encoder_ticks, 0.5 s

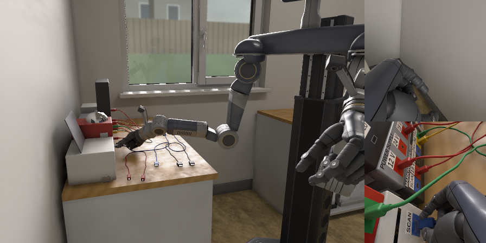R joints 53 18 -20 80 -32 -49 134, 485 -614 804, 83 -38 -41, -52 -81 -29, 0, tips 3 37 121, 17 60 125, 7 45 62, -10 43 56, -22 42 51. L joints -1 27 20 121 4 -91 47, 526 265 995, 56 -47 -68, -65 -76 -1, 18, tips 15 -24 124, 15 -71 125, 6 -43 74, -10 -40 66, -21 -39 60. Torso joints 522. Base. Camera 934 437 1175, -60 -76 -23, -78 62 0
2653,2257,1822,2961,1687,1491,3571,0,3,37,121,17,60,125,7,45,62,-10,43,56,-22,42,51,2038,2356,2274,3430,2099,1009,2580,18,15,-24,124,15,-71,125,6,-43,74,-10,-40,66,-21,-39,60,522,0,0,2048

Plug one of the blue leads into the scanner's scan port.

2648,2278,1829,2950,1733,1475,3566,0,18,65,109,22,27,109,7,45,63,-11,43,56,-21,41,51,2037,2357,2274,3428,2098,1011,2581,19,15,-24,124,15,-71,125,6,-44,74,-10,-40,65,-21,-39,60,522,0,0,2048
